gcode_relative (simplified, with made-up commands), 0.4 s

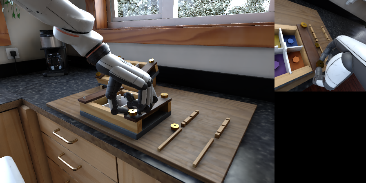R 476 -16 87, -1 0 -100, 75 -66 -1, 10, tips 25 44 154, 25 89 157, 9 62 105, -14 57 94, -30 55 85. Base. Camera 146 -382 334, 65 68 -33, 71 -70 -3

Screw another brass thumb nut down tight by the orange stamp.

G91 G1 X-0.9 Y0.9 Z-0.5 A-0.1 B0.3 C-15.9 S0.0
M100 (thumb) 1.1 12.5 -6.7
M100 (index) 2.7 -14.9 -8.2
M100 (middle) 0.0 -0.9 -3.6
M100 (ring) 0.1 -0.1 -3.2
M100 (little) 0.5 0.1 -4.0
